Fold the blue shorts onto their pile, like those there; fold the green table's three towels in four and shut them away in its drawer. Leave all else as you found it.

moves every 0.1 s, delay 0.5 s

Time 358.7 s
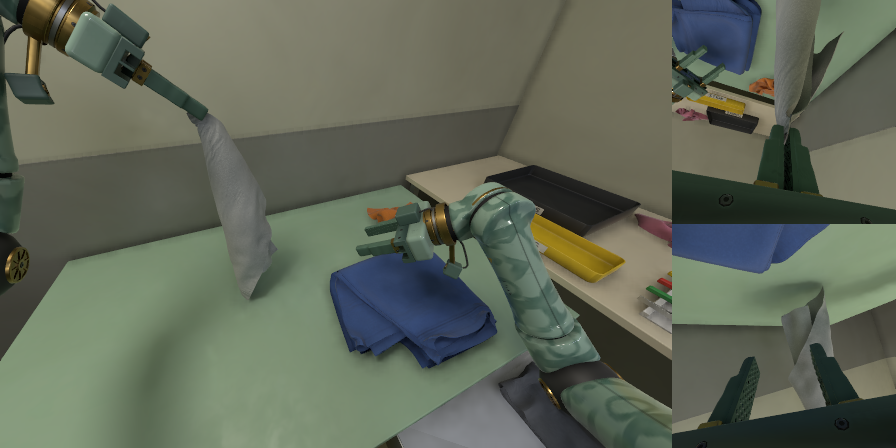C539 R515578335421552532462500408050e591601279 L450522347559571538446500584003e405544289 E492538

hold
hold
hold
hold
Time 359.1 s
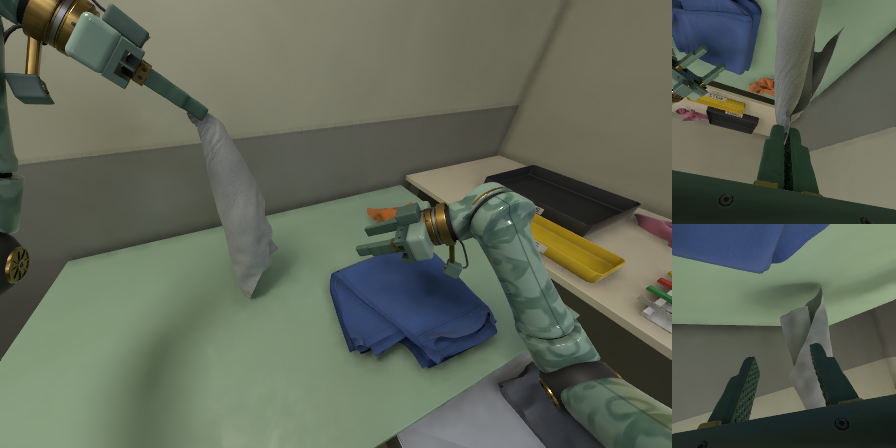C539 R515578335421552532462500408050e591601279 L450522347559571538446500584003e405544289 E492538

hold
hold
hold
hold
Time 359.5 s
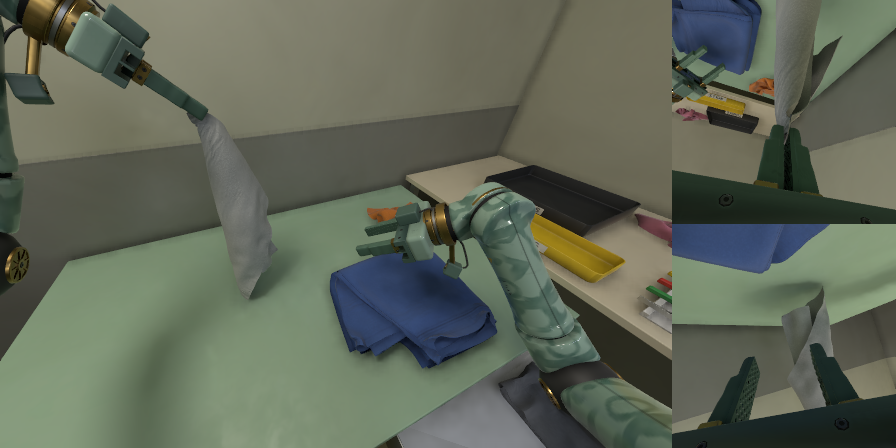C539 R515578335421552532462500408050e591601279 L450522347559571538446500584003e405544289 E492538

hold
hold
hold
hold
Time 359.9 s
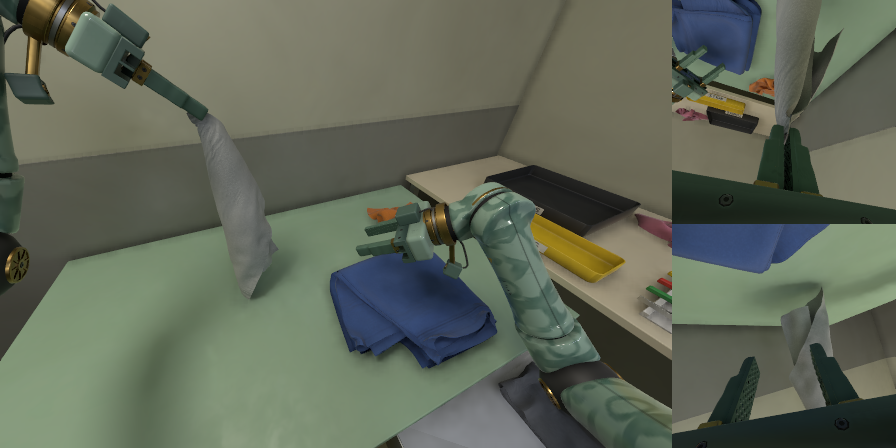C539 R515578335421552532462500408050e591601279 L450522347559571538446500584003e405544289 E492538

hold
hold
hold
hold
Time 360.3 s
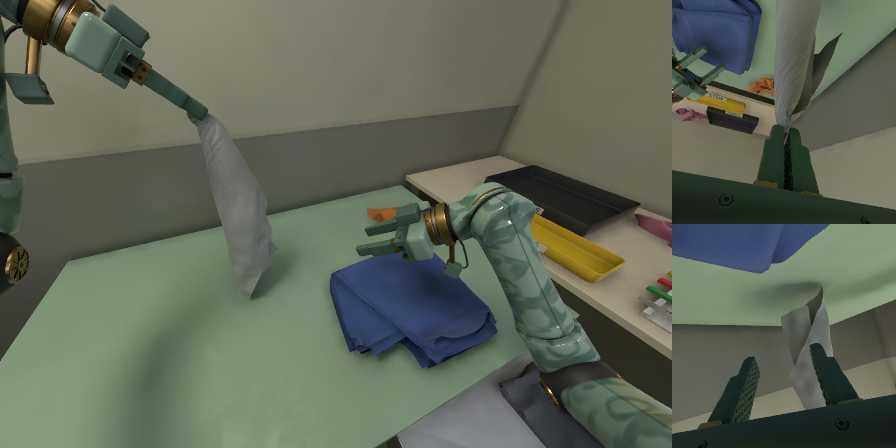C539 R515578335421552532462500408050e591601279 L450522347559571538446500584003e405544289 E492538

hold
R500499499
R500495498e512488501 L501495499e492491495
R500488498e526470501 L501487498e484477487
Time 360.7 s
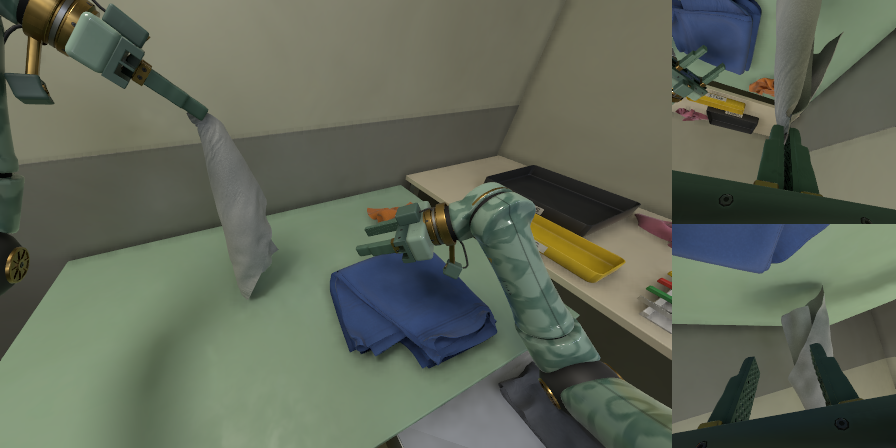C539 R515578335421552532462500408050e591601279 L450522347559571538446500584003e405544289 E492538

R501480498e531456500 L500479497e483466483
R501474498501499500500e528450500 L499473496e488462483
R500472498e522451500 L499472498e493462486
R500476499e514460498 L500476500e497468489
R500479500e509466497 L500479500e499473491
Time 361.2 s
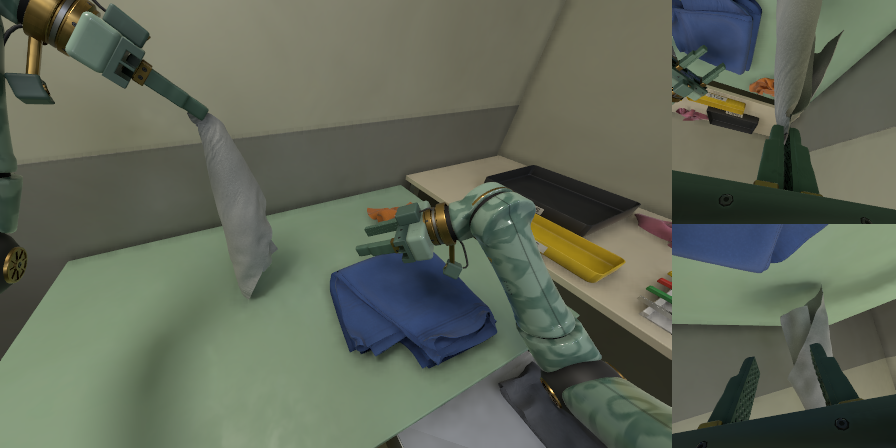C539 R515577335421553532462500408050e597596280 L451521347559571538446500584003e402540287 E492538

R500481499e507470496 L500482499e500477492
R500480499e507468497 L499480500e501475493
R500480499e506468497 L499479500e501475493
R501480500e505468497 L500479500e502474493
